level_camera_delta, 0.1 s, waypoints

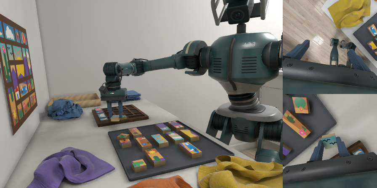R -132 260 910, 0 100 0, -99 0 16, 36. L 413 42 500, 0 100 0, -74 0 67, 110. Base. Camera 338, -1 18 98, 100 6 0

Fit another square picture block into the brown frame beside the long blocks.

R484500559500535500496 L500500500 B500500500
